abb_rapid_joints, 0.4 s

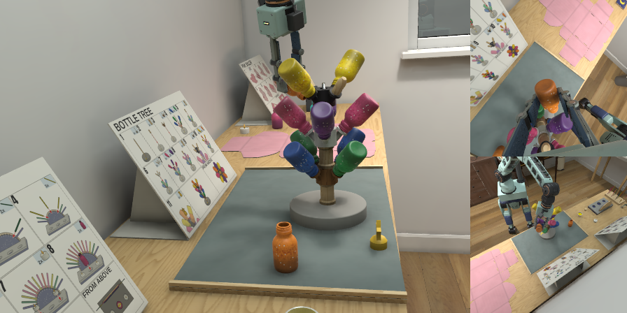R joints -40 42 -23 66 -2 76 42, 588 200 305, 8 -29 -95, -33 -91 25, 43. Torso joints 413. Base. Camera 58 1218 458, 55 -79 -28, -83 -55 -8
MoveAbsJ [-40.3,42.4,-22.8,66.0,-2.4,76.5,41.7], vmax, fine, tool0;
g_MoveTo 42.8;
Set_torso [413.5];
Set_base [0.0,0.0,0.0];

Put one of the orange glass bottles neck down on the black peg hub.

MoveAbsJ [-52.0,37.0,-29.5,66.3,-9.4,78.1,61.0], vmax, fine, tool0;
g_MoveTo 32.8;
